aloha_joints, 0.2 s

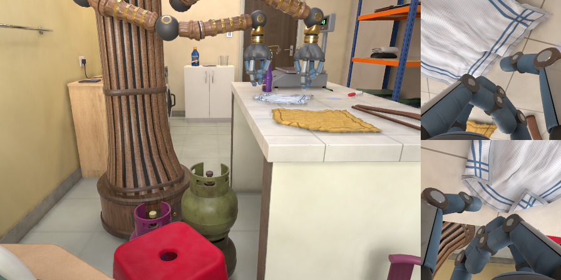R joints -44 65 -45 46 37 -99 132, 519 463 905, 6 0 -100, 54 -84 4, 45, tips 0 -32 175, -26 0 110, 0 32 178, 17 0 142. L joints -2 95 114 79 -99 -69 -132, 688 614 904, 2 -3 -100, -53 84 -3, 44, tips 0 32 175, -26 0 110, 0 -32 179, 17 0 142. Torso joints 337. Camera 1688 -356 1072, -86 41 -31, 44 90 0
[-0.039, 1.666, 1.986, 1.375, -1.727, -1.206, -2.297, 0.23, 0.000, 0.032, 0.175, -0.026, 0.000, 0.110, 0.000, -0.032, 0.179, 0.017, 0.000, 0.142, -0.760, 1.136, -0.794, 0.808, 0.648, -1.720, 2.303, 0.23, 0.000, -0.032, 0.175, -0.026, 0.000, 0.110, 0.000, 0.032, 0.178, 0.017, 0.000, 0.142, 0.337]

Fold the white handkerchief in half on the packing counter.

[-0.042, 1.669, 1.976, 1.378, -1.736, -1.208, -2.328, 0.23, 0.000, 0.032, 0.175, -0.025, 0.000, 0.113, 0.000, -0.032, 0.179, 0.023, 0.000, 0.134, -0.752, 1.130, -0.783, 0.835, 0.646, -1.733, 2.342, 0.23, 0.000, -0.032, 0.176, -0.026, 0.000, 0.113, 0.000, 0.032, 0.179, 0.023, 0.000, 0.134, 0.337]
